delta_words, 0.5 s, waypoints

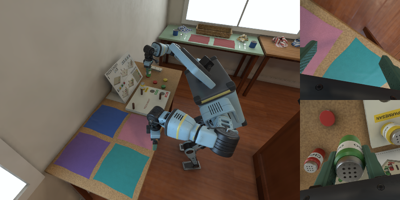R 9 796 1202, 0 100 0, -35 1 -94, 42. L 45 776 485, 0 100 0, 4 0 -100, 110. Base. Camera 1749, 2 69 72, 100 -3 0

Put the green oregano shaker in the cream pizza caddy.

R right 30 down 6 near 104 ccw 9 close 10 L right 0 B500500500
